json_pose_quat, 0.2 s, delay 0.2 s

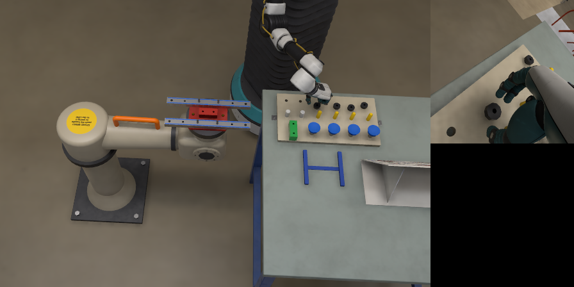R 506 -267 915, 1 0 -100, 25 97 0, 43, tips 15 18 124, 24 76 125, 6 77 125, -10 40 66, -21 39 60. Base. Camera 1201 -1200 2524, -40 26 -88, 50 86 2
{"arm": {"position": [0.506, -0.267, 0.915], "rotation": [0.003, 0.126, 0.992, 0.001], "gripper": 0.043, "thumb": [0.015, 0.018, 0.124], "index": [0.024, 0.076, 0.125], "middle": [0.006, 0.077, 0.125], "ring": [-0.010, 0.040, 0.066], "little": [-0.021, 0.039, 0.060]}, "base": [0.000, 0.000, 0.000]}

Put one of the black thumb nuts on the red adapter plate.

{"arm": {"position": [0.506, -0.268, 0.915], "rotation": [0.004, 0.126, 0.992, 0.001], "middle": [0.006, 0.076, 0.125], "ring": [-0.010, 0.041, 0.066]}, "base": [0.021, 0.031, -0.042]}
